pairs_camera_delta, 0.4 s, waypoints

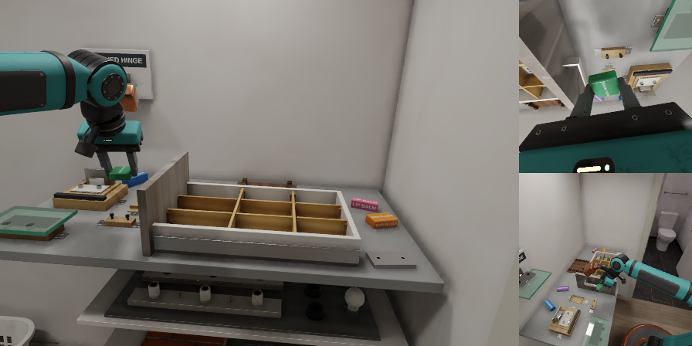R -307 -7 731, -8 70 70, -99 1 -13, 44. Base. Camera 398, 3 -95 -32

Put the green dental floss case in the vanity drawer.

position x=+116 y=-49 z=+19 rotation rx=-0.3 ry=+6.1 rz=+1.8 grip=-1 | base forward=+0 left=+0 turn_left=+0.0
